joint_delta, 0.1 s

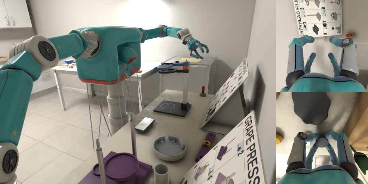R joints 45 89 -112 44 -27 49 -107, 225 -818 20, -1 -7 -100, -66 -75 6, 25, tips 0 -19 121, 19 0 121, 0 19 121, -19 0 121. L joints 57 86 -56 121 -106 33 -99, 514 266 273, 65 -48 -59, -76 -49 -43, 56, tips 0 34 123, 35 0 123, 0 -35 123, -35 0 123. Torso joints 455. Base. Camera 579 -917 441, -39 86 -34, 92 39 -6

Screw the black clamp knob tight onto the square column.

R511510497511490502506485t500527481i462500470m500462470r537500470 L500500500500500500500501t500499500i500500500m500500500r500500500 B500500500
